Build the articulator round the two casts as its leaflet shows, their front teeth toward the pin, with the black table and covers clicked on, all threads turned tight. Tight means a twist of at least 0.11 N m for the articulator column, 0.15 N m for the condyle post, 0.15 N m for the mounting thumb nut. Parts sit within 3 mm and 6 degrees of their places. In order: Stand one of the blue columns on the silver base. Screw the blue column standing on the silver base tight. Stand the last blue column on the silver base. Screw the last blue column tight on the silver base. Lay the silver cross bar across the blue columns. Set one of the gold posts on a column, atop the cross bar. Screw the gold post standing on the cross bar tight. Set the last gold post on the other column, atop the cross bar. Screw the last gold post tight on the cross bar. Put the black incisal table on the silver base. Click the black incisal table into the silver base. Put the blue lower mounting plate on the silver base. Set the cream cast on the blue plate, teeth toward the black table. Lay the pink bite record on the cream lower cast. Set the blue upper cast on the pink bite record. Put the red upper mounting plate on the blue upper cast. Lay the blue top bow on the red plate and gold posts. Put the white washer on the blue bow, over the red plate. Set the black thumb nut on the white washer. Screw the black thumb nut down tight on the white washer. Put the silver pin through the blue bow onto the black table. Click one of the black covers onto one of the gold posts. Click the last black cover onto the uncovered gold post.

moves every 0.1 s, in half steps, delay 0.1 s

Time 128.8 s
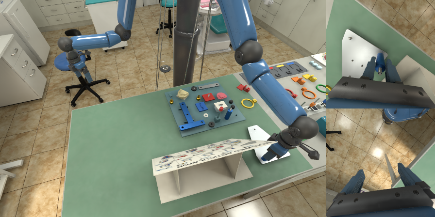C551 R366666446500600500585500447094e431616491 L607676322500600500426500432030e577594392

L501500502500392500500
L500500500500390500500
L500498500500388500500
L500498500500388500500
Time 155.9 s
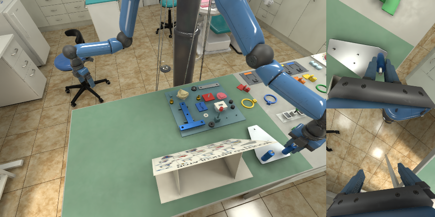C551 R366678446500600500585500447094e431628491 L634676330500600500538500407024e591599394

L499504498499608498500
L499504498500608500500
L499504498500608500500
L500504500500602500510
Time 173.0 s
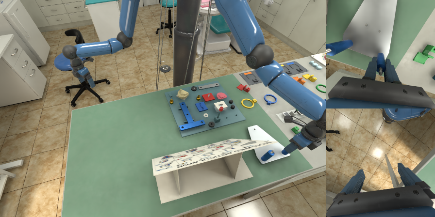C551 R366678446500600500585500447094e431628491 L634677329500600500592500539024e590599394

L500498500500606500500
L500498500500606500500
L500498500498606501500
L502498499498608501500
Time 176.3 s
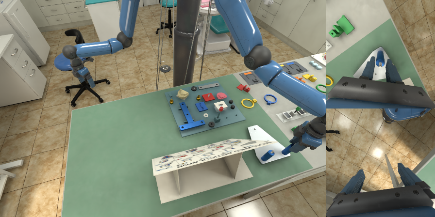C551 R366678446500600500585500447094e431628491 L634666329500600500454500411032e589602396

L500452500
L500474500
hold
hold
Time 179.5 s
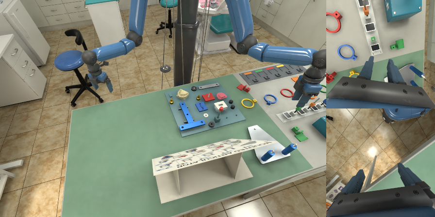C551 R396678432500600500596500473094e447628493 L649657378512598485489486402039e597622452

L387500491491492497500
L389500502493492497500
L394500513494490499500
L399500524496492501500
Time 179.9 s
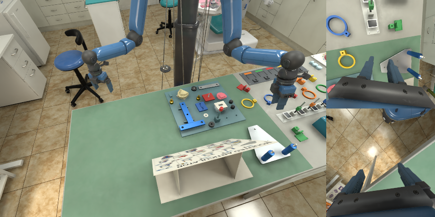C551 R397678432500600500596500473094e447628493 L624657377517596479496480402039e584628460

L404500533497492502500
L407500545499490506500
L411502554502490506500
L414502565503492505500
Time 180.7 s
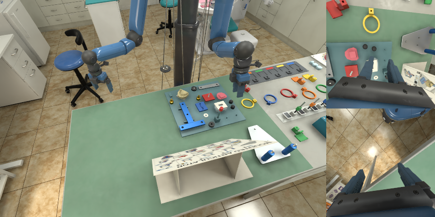C551 R397678432500600500596500473094e447628493 L587657400514597482510480402039e572634483

L433536617514492513500
L440558627515492514500
L446574630516490513500
L459580609515492511500
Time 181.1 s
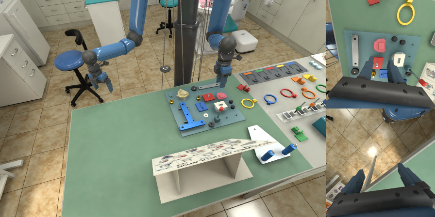C551 R397678432500600500596500473094e447628493 L570667429505600493519492402039e574631513

L471576581511496509500
L485556545506498505500
L496532515
L499514503501500502500
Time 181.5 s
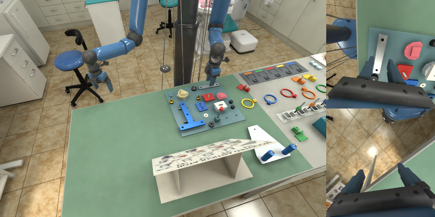C551 R397678432500600500596500473094e447628493 L564680444501600499523499403039e577628523

hold
hold
hold
hold
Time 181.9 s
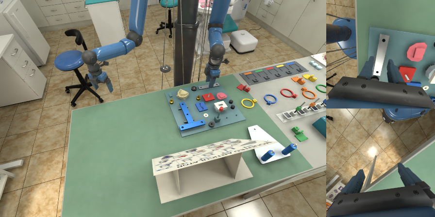C551 R397678432500600500596500473094e447628493 L564682444500600500523500403039e577627523

hold
hold
hold
L502512503
L503524505
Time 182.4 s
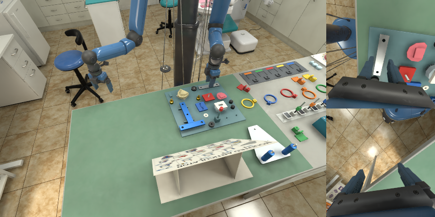C551 R397678432500600500596500473094e447628493 L565683444500600500523500403039e577627523

L502526503
L503522501
L502516499
L500510500
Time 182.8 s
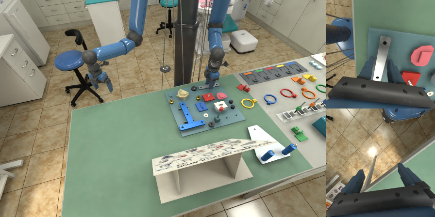C551 R397678432500600500596500473094e447628493 L565688445500600500523500403039e577627524

hold
hold
L500500500500500500481
hold
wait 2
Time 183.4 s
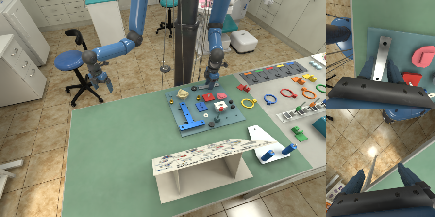C551 R397678432500600500596500473094e447628493 L565689445500600500523500403035e577627524

hold
hold
L500498500
L500494500500500500494
L500486500
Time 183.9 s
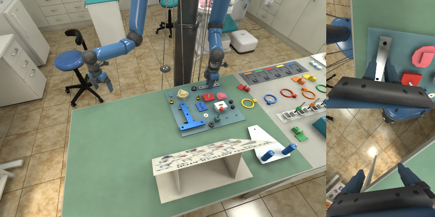C551 R397678432500600500596500473094e447628493 L565689445500600500523500403025e577627524

L501474502
L501464502
L500474500
hold
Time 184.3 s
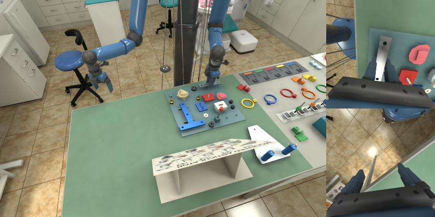C551 R397678432500600500596500473094e447628493 L565683445500600500523500403025e577627524

hold
hold
L500486500
L500472500
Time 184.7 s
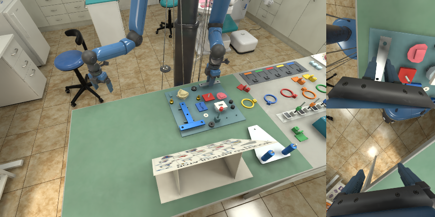C551 R397678432500600500596500473094e447628493 L565681445500600500523500403025e577627524

L498468501
L500472500
L500482500
hold
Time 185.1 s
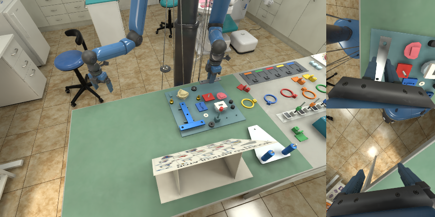C551 R397678432500600500596500473094e447628493 L565676445500600500523500403025e577627523

hold
hold
B502500500
B507499500
B516498499
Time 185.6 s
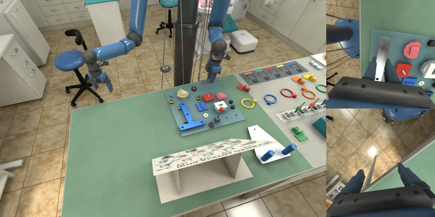C551 R396677431500600500596500473094e447628492 L565676444500600500523500403025e577627522

B524498499
B529497499
B532497498
B534497498
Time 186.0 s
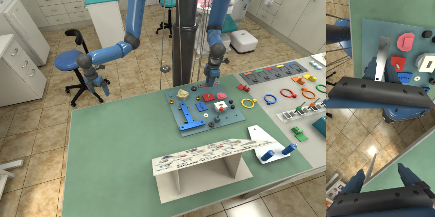C551 R391678420500600500596500473094e442628481 L560676432500600500522500402025e572627510

B532497499
B528497499
B522497499
B516498499
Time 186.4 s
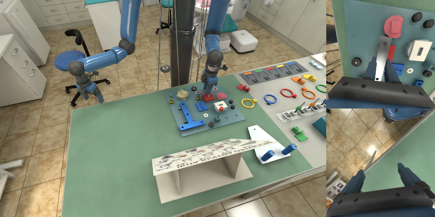C551 R386678408500600500596500472094e437628469 L554676420500600500522500402025e567628498

B508499499
hold
hold
hold
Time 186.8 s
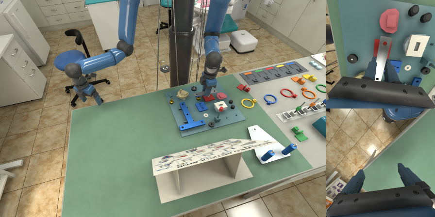C551 R385678407500600500596500472094e436628468 L554676418500600500522500402025e566628496

hold
hold
L500490486497500499500
L502478472494500499500
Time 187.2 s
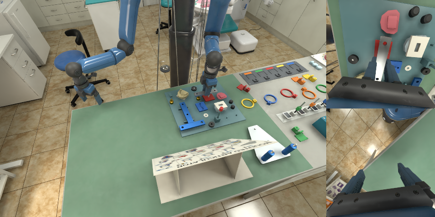C551 R385678407500600500596500472094e436628468 L554675417500600499522499402025e566628496

L509462435488500496500
L516448401481498494500
L523442379478498493500
L529442370478498493500
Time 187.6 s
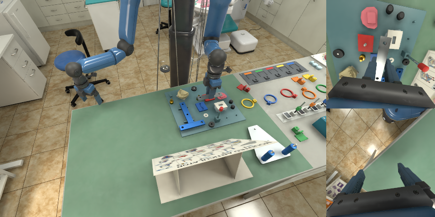C551 R385678407500600500596500472094e436628468 L557664397504599486522486404025e563632480

L536442373482498495500
L543440380485498496500
L552440386488498496500
L560442393492498498500
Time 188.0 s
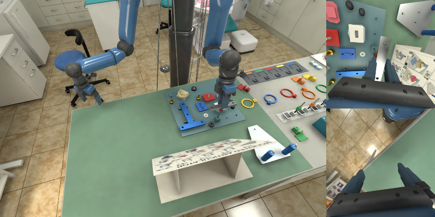C551 R385678407500600500596500472094e436628468 L565653373507597476523475406025e561634461

L567450400
L572460404500498500500
L578478409506498501500
L584492415508498502500
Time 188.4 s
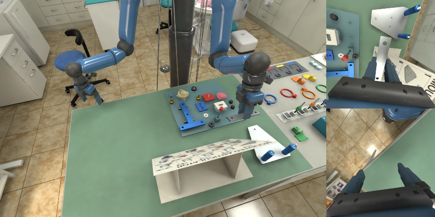C551 R385678407500600500596500472094e436628468 L583643348507597476524476406025e567627429

L592500422509498503500
L597506430515498504500
L597524443518498505500
L591542452518498505500
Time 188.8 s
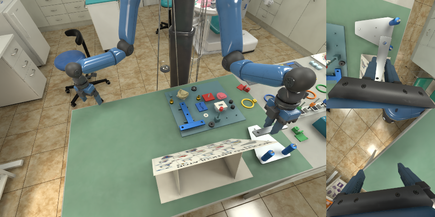C551 R385678407500600500596500472094e436628468 L605645332503599488526487404025e579615410

L579554460515498504500
L564562470514498503500
L546564482511500502500
L524546493
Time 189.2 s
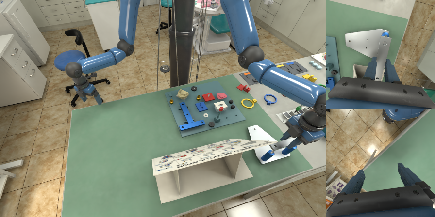C551 R385678407500600500596500472094e436628468 L620658325500600500527500404025e588602399

L507528500500500500500
hold
L497504502
hold
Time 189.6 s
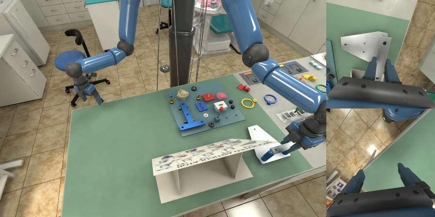C551 R385678407500600500596500472094e436628468 L621662325500600500527500404025e589601399

hold
hold
L500504500
L501508502
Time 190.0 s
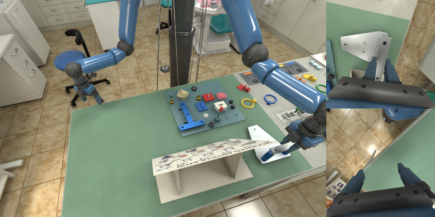C551 R385678407500600500596500472094e436628468 L621662325500600500527500404025e589601399

L501506502
L501504502
L500504500
L500506500
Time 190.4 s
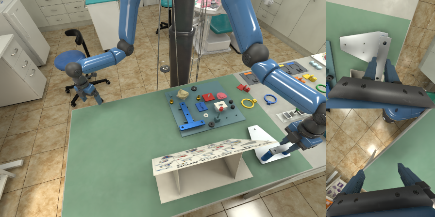C551 R385678407500600500596500472094e436628468 L621664325500600500527500404025e589601399

L500508500
L500512500
hold
hold
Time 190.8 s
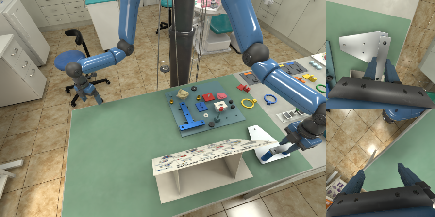C551 R385678407500600500596500472094e436628468 L621665325499600499527500404025e589601399

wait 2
L500504500
L502504499
L503504501
hold
L501504502
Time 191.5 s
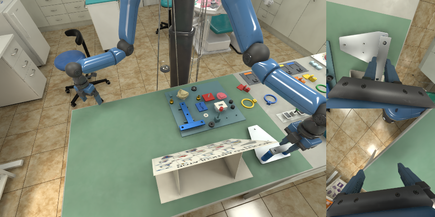C551 R385678407500600500596500472094e436628468 L621665325499600500527500404025e589601399

L499504503
L498504501
hold
L497504499
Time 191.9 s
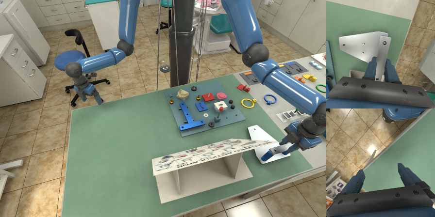C551 R385678407500600500596500472094e436628468 L621665325499600499528500404025e589601399

L499504498
hold
L502504499
L503504501
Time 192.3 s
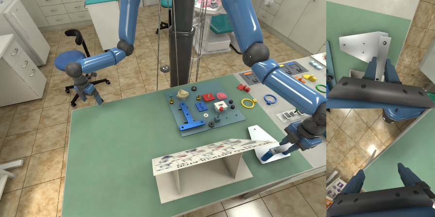C551 R385678407500600500596500472094e436628468 L621665325499600500528500404025e589601398

hold
L500504500
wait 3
L499502498
L501502497
L503504498
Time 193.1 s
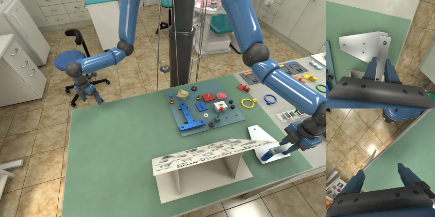C551 R385678407500600500596500472094e436628468 L621665325499600500528500404025e589601398

L504504499
hold
L504502502
L502502503
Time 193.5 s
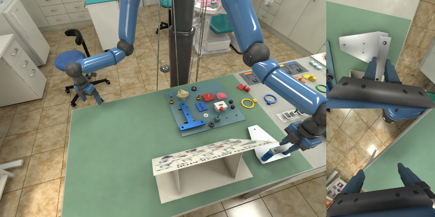C551 R385678407500600500596500472094e436628468 L621665326500600500528500404025e589601399

L498504504
hold
L495502503
hold
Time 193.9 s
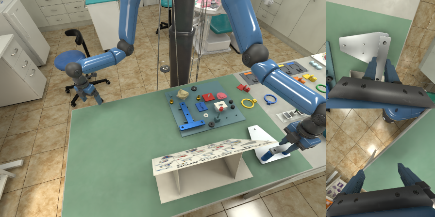C551 R385678407500600500596500472094e436628468 L621665326500600500527500404025e589602399

L496498498
hold
L498498497
L498498494
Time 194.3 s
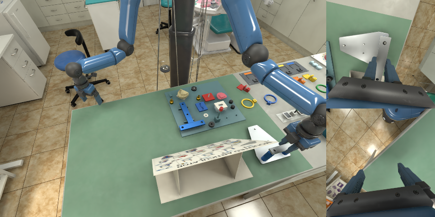C551 R385678407500600500596500472094e436628468 L621665326500600500527500404025e589602399

L501498494
hold
L502498496
L503498498
hold
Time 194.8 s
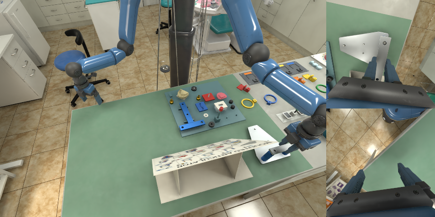C551 R385678407500600500596500472094e436628468 L621665326500600500527500404025e589601398

L500498500
hold
hold
hold
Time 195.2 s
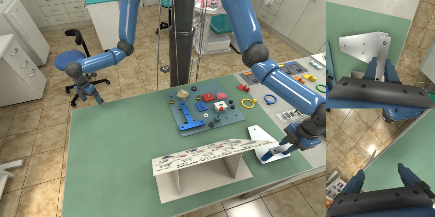C551 R385678407500600500596500472094e436628468 L621665326500600500527500404025e589601399

hold
L499500498
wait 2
L501504497
L501510497
L500512500
L500512500
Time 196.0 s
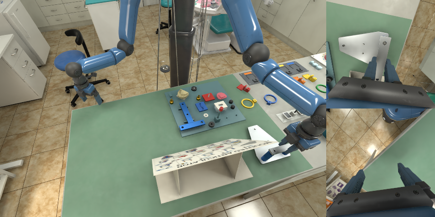C551 R385678407500600500596500472094e436628468 L621667326500600500527500404025e589601399

L499512498
L499510498
hold
hold
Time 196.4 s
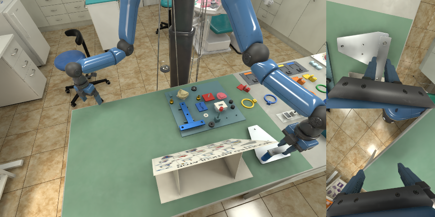C551 R385678407500600500596500472094e436628468 L621668326501600500527500404025e589601398

hold
L502504499502500499500
L502504499502500496500
hold
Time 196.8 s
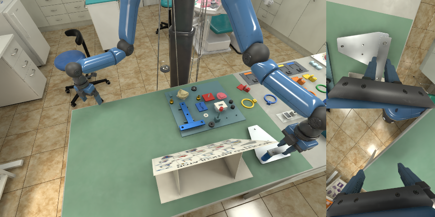C551 R385678407500600500596500472094e436628468 L621668326502600501527501404025e589600398

hold
L502502499499500498510
L502502499499500498509
hold
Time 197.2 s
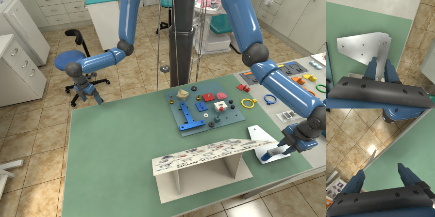C551 R385678407500600500596500472094e436628468 L621668326503600501527500404025e588601398

hold
hold
hold
L501498502
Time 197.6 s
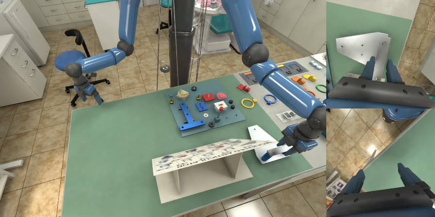C551 R385678407500600500596500472094e436628468 L621669325503600501527500404034e588601398

L501486502
L501474502
L499472503
L496480505500500500497
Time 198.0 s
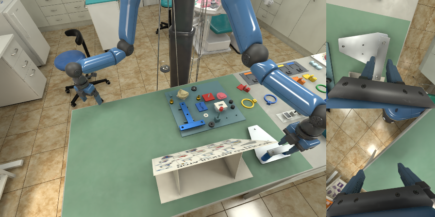C551 R385678407500600500596500472094e436628468 L621664326503600500527500404034e588602399

L486490515497500499500
L473496531494500499500
L456500552493500500500
L441500570492500498500
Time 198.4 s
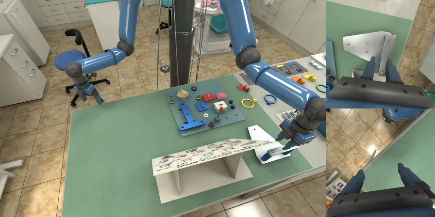C551 R385678407500600500596500472094e436628468 L615663332504600497527496404031e583612408

L431500582492500498500
L425500591492500498500
L421502594493500500500
L421502594494500502500
